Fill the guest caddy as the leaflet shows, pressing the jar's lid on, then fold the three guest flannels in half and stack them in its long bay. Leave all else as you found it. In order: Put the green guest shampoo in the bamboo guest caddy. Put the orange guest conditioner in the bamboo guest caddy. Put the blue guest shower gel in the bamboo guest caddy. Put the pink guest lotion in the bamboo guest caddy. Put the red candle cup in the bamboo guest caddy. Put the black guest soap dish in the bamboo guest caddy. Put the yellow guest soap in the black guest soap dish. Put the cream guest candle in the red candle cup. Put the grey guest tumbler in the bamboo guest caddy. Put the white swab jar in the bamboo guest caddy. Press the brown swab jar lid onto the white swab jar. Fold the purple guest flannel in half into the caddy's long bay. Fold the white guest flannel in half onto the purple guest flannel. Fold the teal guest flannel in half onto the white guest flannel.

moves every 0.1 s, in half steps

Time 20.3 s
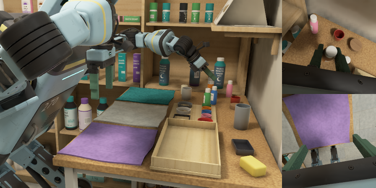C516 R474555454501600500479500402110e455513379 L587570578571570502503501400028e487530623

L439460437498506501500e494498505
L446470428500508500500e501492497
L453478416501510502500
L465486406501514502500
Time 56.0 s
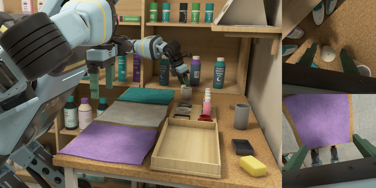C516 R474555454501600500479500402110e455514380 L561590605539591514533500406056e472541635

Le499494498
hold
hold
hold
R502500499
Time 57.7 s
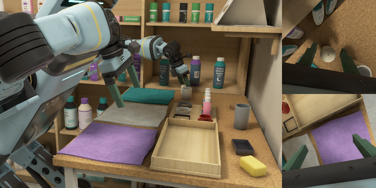C516 R496556453539591512465527410110e448514374 L561590605539591514533500406056e472541635

R563486498513504466500e481504487
R564478502514502463500e481502487
R564470506515498460500e484504488
R564462511513492457500e487506491
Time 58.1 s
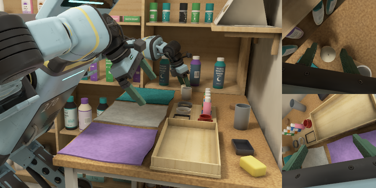C516 R509551454562575522476545414110e445514372 L561590605539591514533500406056e472541635

R563454513511488456500e487504491
R559448519508484455500e492504493
R554440526507478451500e493502494
R545436532503472448500e496504495
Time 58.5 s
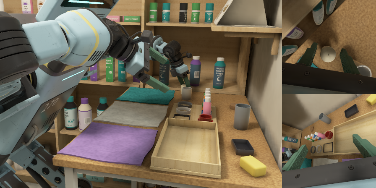C516 R522539459580549535505553415110e443515370 L561590605539591514533500406056e472541635

R536432536499468448500e499506498
R526432543493464446500e504508500
R516434550489462446500e507504501
R502440554484460446500e508502503
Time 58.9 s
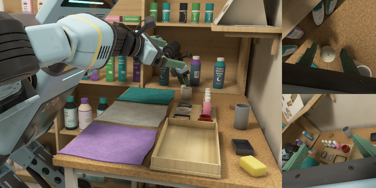C516 R526525469581520555546538420110e444516371 L561590605539591514533500406056e472541635

R490450555480458445500e508502503
R480462553476456447500e508504503
R471476552472456447500e511504504
R465494549470456448500e511504504
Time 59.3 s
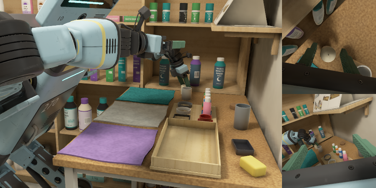C516 R521518480564503577577499437110e446516372 L561590605539591514533500406056e472541635

R457510546464454450500e511506504
R455528538459454453500
R456540529458456455500
R456554520456458456500e511504504
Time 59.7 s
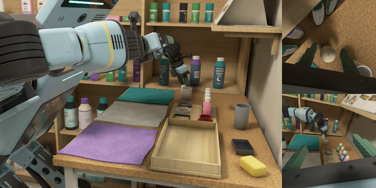C516 R512525488537512592585455472110e448516373 L561590605539591514533500406056e472541635

R461564511453460458500e512508503
R471574500450462461500e513506505
R478580490448464462500e512502508
R485582481449466464500e510498508
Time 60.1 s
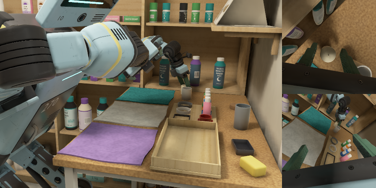C516 R506541487519538591569429516110e450518374 L561590605539591514533500406056e472541635

R493580470448470466500e510498508
R503576462448472466500e513502509
R513570455449476468500e513502509
R520562452449478470500e514500511
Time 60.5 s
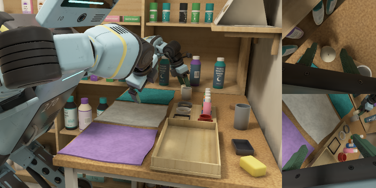C516 R507557479515566574544429554110e453518375 L561590605539591514533500406056e472541635

R525554449450480472500e514498511
R533548446451482474500e513500509
R536540444454486475500e510498508
R536530444456490476500e510500508
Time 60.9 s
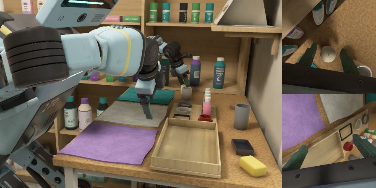C516 R514566467522584550523446581110e455518377 L561590605539591514533500406056e472541635

R538522443459490477500e510502508
R539516445460492479500e511500510
R539510450462494480500e511500510
R536502453466496482500e511500510
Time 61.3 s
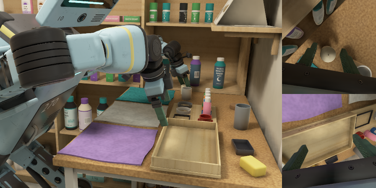C516 R523569456534590526511469594110e457519379 L561590605539591514533500406056e472541635

R534500454468498483500e508500507
R531498457471498484500e508500507
R527496464475500487500e507500506
R525492467477500488500e508500507
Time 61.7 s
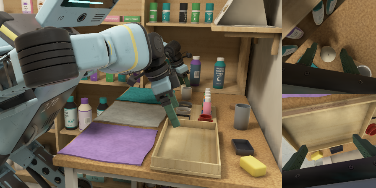C516 R529569447543590508508487599110e459519380 L561590605539591514533500406056e472541635

R522492470481500491500e503500503
R518492477485500491500e503502503
R514494483488502492500e503502501
R509496485489502496500
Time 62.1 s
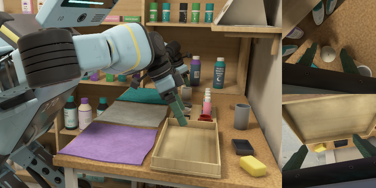C516 R533567443549587498508498600110e460519381 L561590605539591514533500406056e472541635

R507496490494500496500
R504498494497500497500
hold
hold
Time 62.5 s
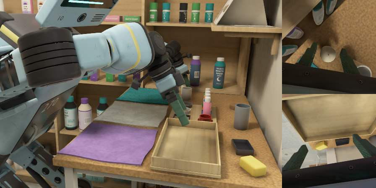C516 R534567441550587496508500600110e460519381 L561590605539591514533500406056e472541635

R515502504
R532506508500500500497
R551510512
R568514515500500500497
